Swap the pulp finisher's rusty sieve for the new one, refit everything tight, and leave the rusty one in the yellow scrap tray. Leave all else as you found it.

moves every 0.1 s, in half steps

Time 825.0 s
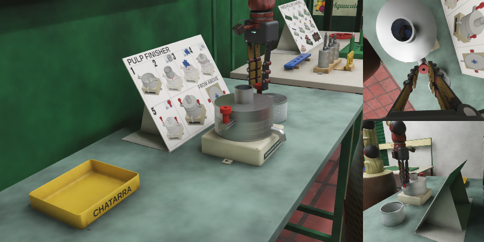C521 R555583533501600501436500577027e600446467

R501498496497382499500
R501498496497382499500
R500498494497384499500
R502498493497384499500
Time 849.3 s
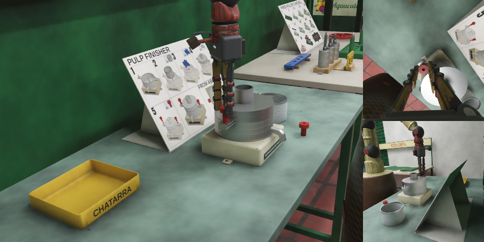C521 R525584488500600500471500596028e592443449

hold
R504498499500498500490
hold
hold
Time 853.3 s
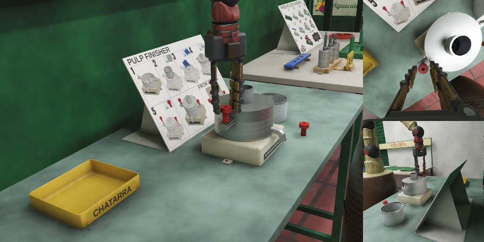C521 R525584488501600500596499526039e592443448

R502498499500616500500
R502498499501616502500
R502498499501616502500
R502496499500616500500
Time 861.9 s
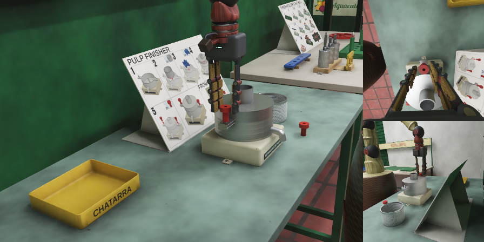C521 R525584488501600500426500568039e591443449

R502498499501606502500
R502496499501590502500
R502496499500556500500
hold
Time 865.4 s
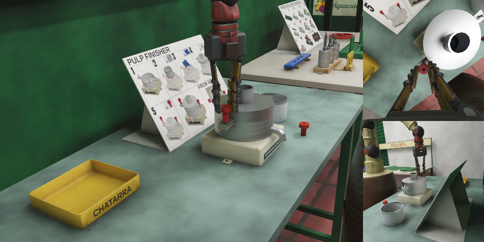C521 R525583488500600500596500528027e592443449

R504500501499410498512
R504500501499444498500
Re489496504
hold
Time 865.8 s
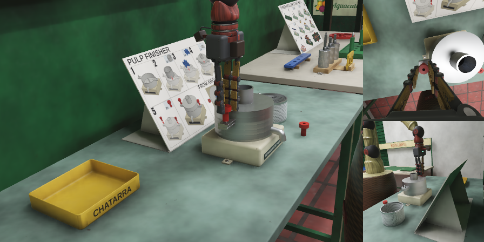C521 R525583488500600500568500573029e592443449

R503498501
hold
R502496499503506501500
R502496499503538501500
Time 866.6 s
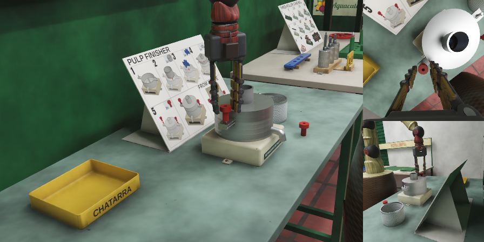C521 R525584488501600500596499526039e591443449

R502496499501616502500
R502496499500616500500
R502498499500616500500
R503498501500618500500
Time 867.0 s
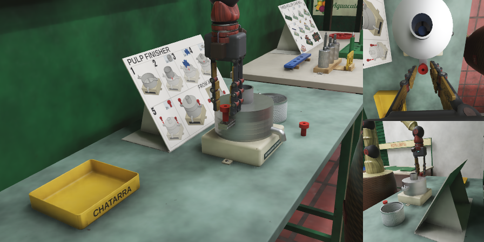C521 R525583488501600500585500447039e591443449

R503498501501618502500
R502496499501616502500
R504496499500616500500
R502496499500616500500
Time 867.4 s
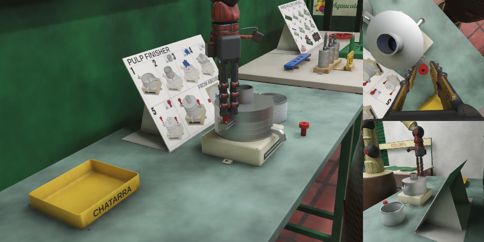C521 R525583488500600500507500400039e592443449

R502498499501616502500
R502498499501616502500
R504498499500616500500
R502496499500616500500
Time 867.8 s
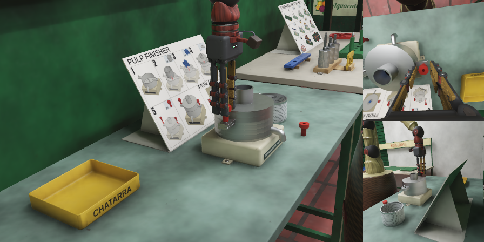C521 R525583488501600501431501427039e592443449

R502498499501618502500
R502498499501618502500
R504498499501616502500
R502496499500616500500
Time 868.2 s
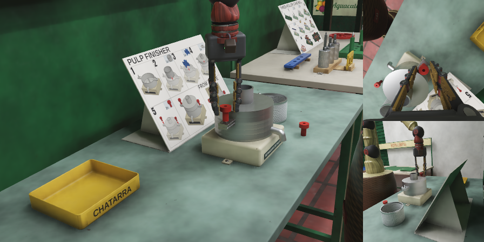C521 R525584488500600501400501492039e592443449

R502496499500616500500
R502498499501616502500
R502498499501614502481
R502496499501606502500
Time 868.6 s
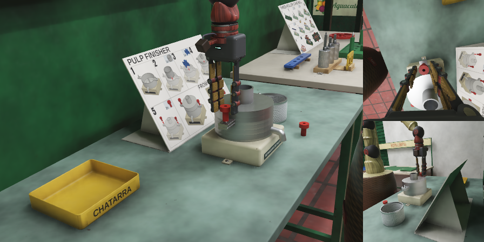C521 R525584488501600500433500575039e591443449

R503496501501590502500
R502498499500556500500
R504498499500522500500
hold
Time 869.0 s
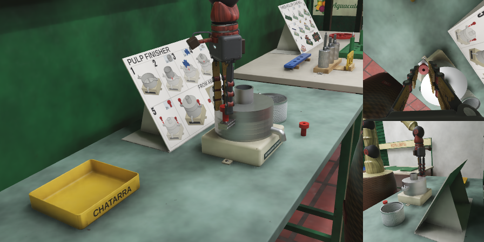C521 R525584488501600500471500596028e591443449

hold
hold
R504496499500500500491
hold
hold
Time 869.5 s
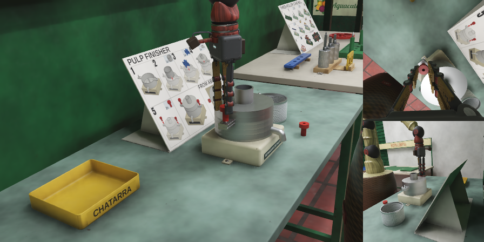C521 R525584488501600500471500596027e592443449

R504496499500460500500
R504496499500420500500
R504496499500394500500
R504496499499386498500
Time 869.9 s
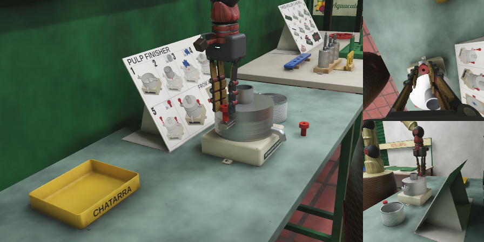C521 R525584488500600501432500574027e592443448

R504496499499382498500
R504496499499382498500
R504496499499382498500
R504498499499382498500
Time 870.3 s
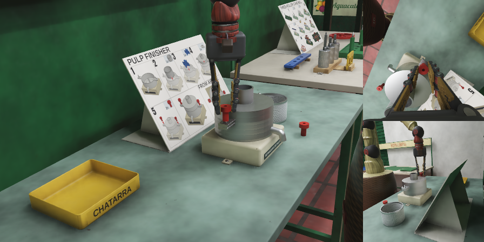C521 R525584488500600500401500490027e592443449

R504498499499382498500
R504498499499382498500
R504498499501382497500
R504498499501382497500
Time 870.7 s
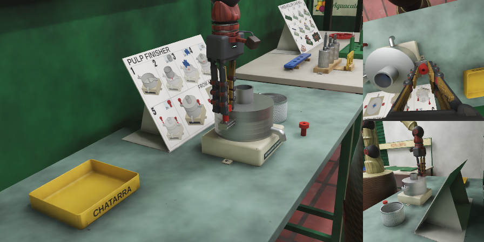C521 R525583488499600500440499420027e592443449

R504498499501382497500
R504498499501382497500
R504498499501382497500
R504498499501382497500
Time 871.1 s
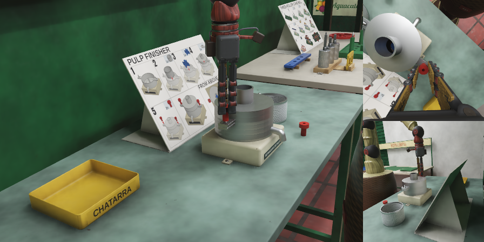C521 R525583488500600499519499402027e592443449

R504498499502382499500
R504498499502382499500
R504498499502384499500
R504498499502384499500
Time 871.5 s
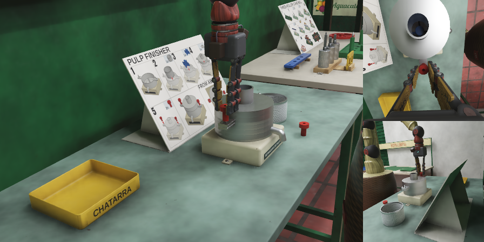C521 R525583488500600499580500440027e592443449

R504498499502384499500
R504498499502382499500
R504498499502382499500
R504498499500384500500
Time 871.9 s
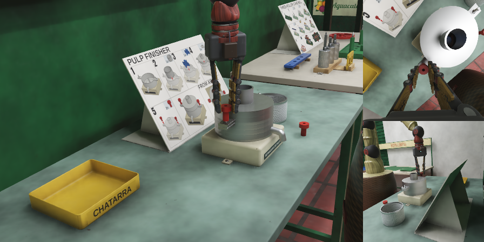C521 R525583488500600501596500529027e592443448

R502498499500394500500
R503498501499410498500
R502494499500446500500
R502492499500478500500
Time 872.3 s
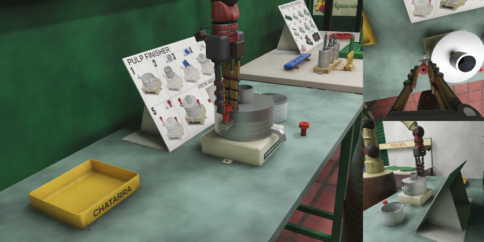C521 R525583488500600500569500573027e592443449

hold
R502494499
hold
hold
R502480499
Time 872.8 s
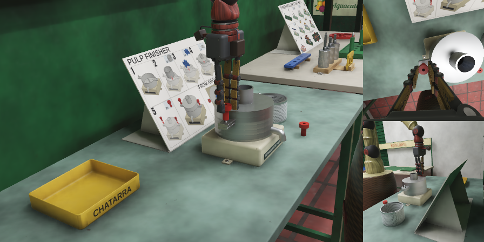C521 R525583488501600500568499573027e592443448

R505466496500502500500
R514454479500512500500
R526456456500526500500
R536476434500554500500e535476466
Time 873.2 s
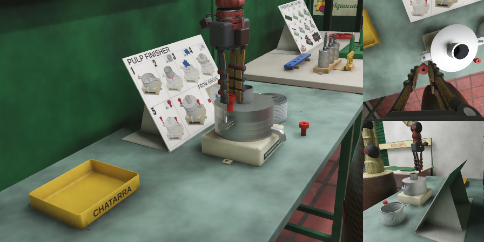C521 R528574482500600501577499564027e599439444

R542506422500580500500
R538534429498596501500
R532548442498602501500
R527556454498604501500
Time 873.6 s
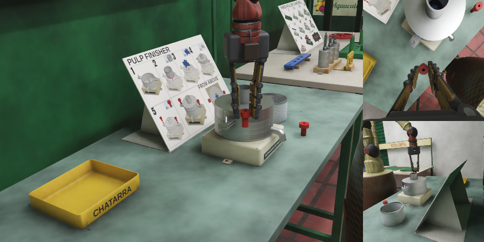C521 R535582468501600501600499501027e603437439

R525562459498606501500
R523572461499606503500
R522582464501602502500
R520592471501582502500
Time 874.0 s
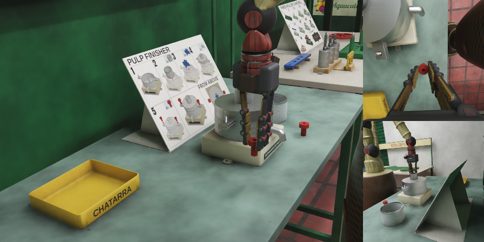C521 R539596461501600501580500440027e596441439

R516594478498560501500
R510580486498532501500
R505558496501512502500
R503534501501502502500
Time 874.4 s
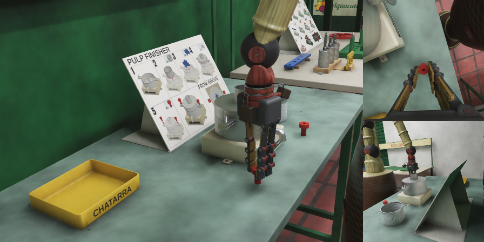C521 R541613458501600500560500420027e584449443

R503520501
hold
R504504501
hold
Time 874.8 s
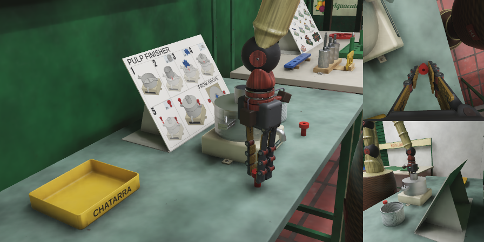C521 R541615458500600500560500420027e582451443

hold
R504502501500500500519
R504500501
hold
hold
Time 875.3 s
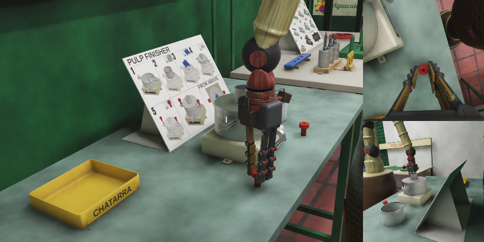C521 R541615458500600500560500420031e582451443

hold
hold
hold
hold
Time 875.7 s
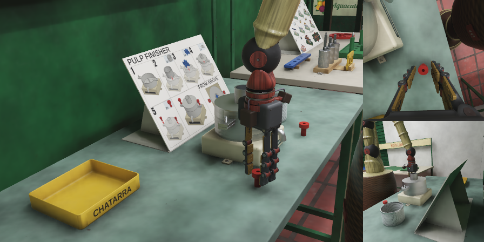C521 R541615458500600500560500420046e582451443

R500484500
R501464502500500500526
R501432504500504500500
R504406507500512500500
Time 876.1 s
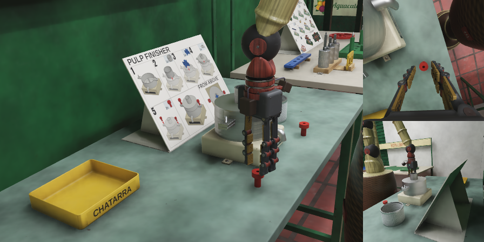C521 R541606458500600501559500419049e588447441

R503384516500528500500
R501376529500546500500
R499378549500564500500
R500386565499576498500
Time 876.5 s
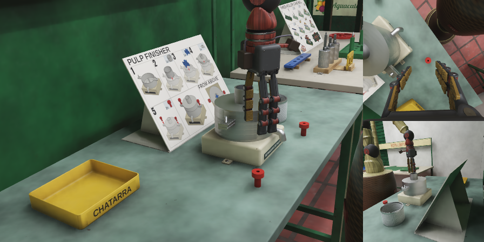C521 R541582465499600501527501404072e606437437

R499400584499584498500
R498414601499586498500
R500432613499582498500
R501450621502574499500
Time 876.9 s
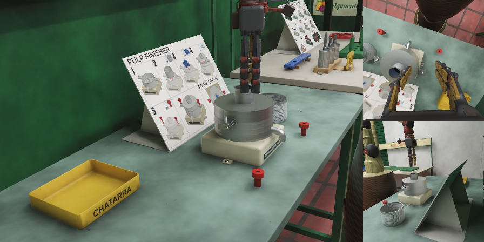C521 R540566485500600499470499405072e611434438

R502474625502560499500
R500492620502544499500
R501512596502526499500
R502526566
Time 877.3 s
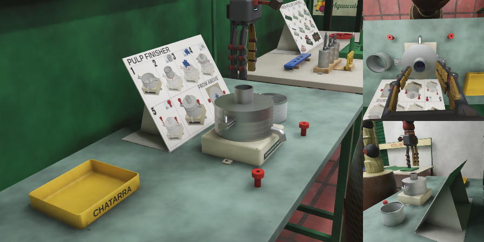C521 R540566507500600499445499416072e604437448

R502534533
R501532510
R501518497502500499500
hold
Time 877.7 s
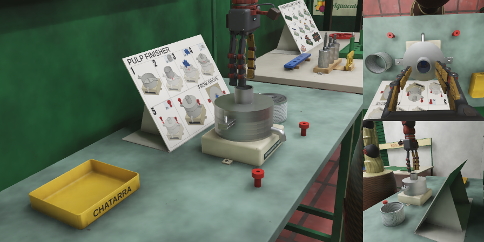C521 R540572510501600500445500416072e601439453

hold
R502498499
hold
hold
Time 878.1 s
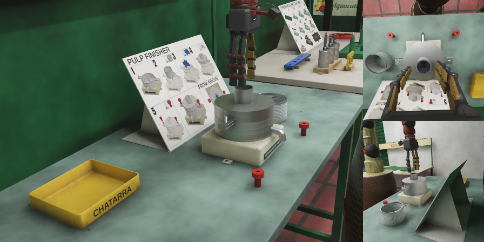C521 R540572510501600500445500416072e601439453

R501508497
R501522497
R501538497500502500500
R502546499500502500470
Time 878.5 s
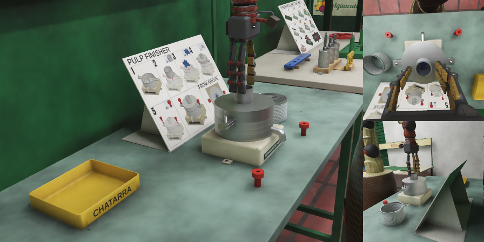C521 R540578510501600500444500417072e599440455

R502538499
R502524499
hold
R503500497
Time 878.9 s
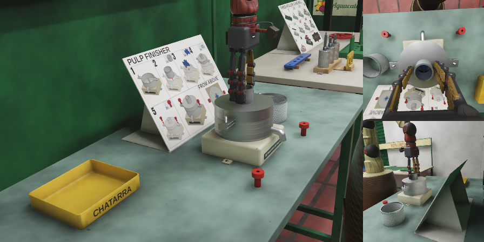C521 R540583510501600500444500417061e596443457

hold
hold
hold
hold
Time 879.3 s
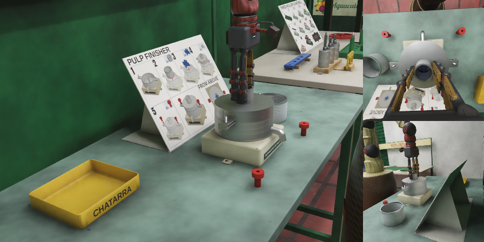C521 R540582510501600500444500417050e596442457

hold
R499498498
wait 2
R501482497
R501466496
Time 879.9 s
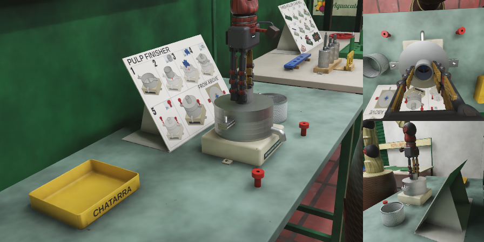C521 R540582510501600500444500417050e596442457

R497444490
R493432479
R478428450
R462436420
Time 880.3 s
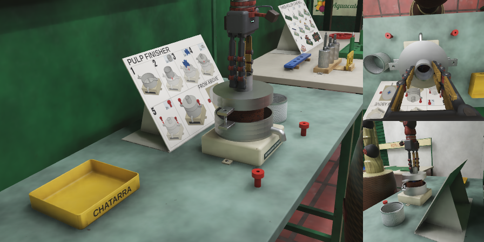C521 R538571506501600500444500417050e601438451

R449446399
R445456387
R442470382
R443484380
